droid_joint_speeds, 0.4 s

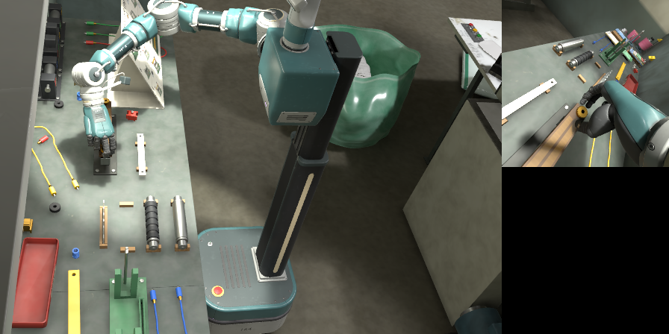R joints 78 29 -93 75 -64 63 110, 547 -5 95, -1 -2 -100, -27 96 -2, 33, tips 15 23 125, 24 70 125, 6 71 125, -10 40 66, -21 39 60. Torso joints 744. Base. Camera 574 1259 1389, -25 -65 -72, -97 18 18

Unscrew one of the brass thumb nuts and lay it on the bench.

[0.34, 0.16, -0.55, 0.43, -0.20, -0.80, 1.08, 0.66, 0.000, 0.000, 0.000, 0.000, 0.000, 0.000, 0.000, 0.000, 0.000, 0.000, 0.000, 0.000, 0.000, 0.000, 0.000, -0.004, 0.000, 0.000, 0.000]
